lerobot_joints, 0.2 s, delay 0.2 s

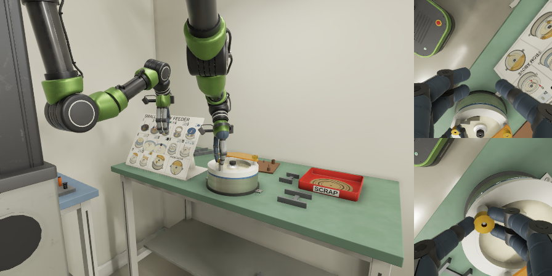R joints -30 46 29 -11 -111 -16, 577 45 136, 4 3 -100, 69 72 4, 14, tips 0 -17 145, 12 14 146, -12 15 146. L joints 3 1 116 -18 -81 -154, 511 274 243, 0 0 -100, 86 52 0, 30, tips 0 24 146, 12 -23 147, -12 -23 147. Torso joints 826. Base. Camera -186 -455 409, 79 58 -20, 59 -80 -1
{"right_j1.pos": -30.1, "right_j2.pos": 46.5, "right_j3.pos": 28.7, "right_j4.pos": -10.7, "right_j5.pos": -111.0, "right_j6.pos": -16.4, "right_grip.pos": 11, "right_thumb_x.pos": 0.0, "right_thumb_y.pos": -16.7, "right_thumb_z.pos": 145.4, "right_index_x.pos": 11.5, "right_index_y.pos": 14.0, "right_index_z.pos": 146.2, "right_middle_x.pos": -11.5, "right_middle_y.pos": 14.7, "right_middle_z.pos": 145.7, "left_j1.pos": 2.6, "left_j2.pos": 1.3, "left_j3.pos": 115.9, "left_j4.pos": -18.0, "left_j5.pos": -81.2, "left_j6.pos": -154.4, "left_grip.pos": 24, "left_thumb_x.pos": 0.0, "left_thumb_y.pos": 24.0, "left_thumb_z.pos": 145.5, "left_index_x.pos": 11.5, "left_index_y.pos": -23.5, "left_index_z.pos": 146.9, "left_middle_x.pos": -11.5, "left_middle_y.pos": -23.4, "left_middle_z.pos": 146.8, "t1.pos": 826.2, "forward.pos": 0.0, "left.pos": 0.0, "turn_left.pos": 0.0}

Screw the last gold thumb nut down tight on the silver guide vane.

{"right_j1.pos": -24.6, "right_j2.pos": 42.3, "right_j3.pos": 36.6, "right_j4.pos": 23.4, "right_j5.pos": -108.6, "right_j6.pos": 39.8, "right_grip.pos": 0, "right_thumb_x.pos": 0.0, "right_thumb_y.pos": -5.8, "right_thumb_z.pos": 141.5, "right_index_x.pos": 11.5, "right_index_y.pos": 6.3, "right_index_z.pos": 143.8, "right_middle_x.pos": -11.5, "right_middle_y.pos": 9.6, "right_middle_z.pos": 143.8, "left_j1.pos": 2.6, "left_j2.pos": 1.3, "left_j3.pos": 116.0, "left_j4.pos": -18.0, "left_j5.pos": -81.2, "left_j6.pos": -154.4, "left_grip.pos": 24, "left_thumb_x.pos": 0.0, "left_thumb_y.pos": 24.0, "left_thumb_z.pos": 145.5, "left_index_x.pos": 11.5, "left_index_y.pos": -23.6, "left_index_z.pos": 146.8, "left_middle_x.pos": -11.5, "left_middle_y.pos": -23.8, "left_middle_z.pos": 146.7, "t1.pos": 826.1, "forward.pos": 0.1, "left.pos": 0.0, "turn_left.pos": 0.0}
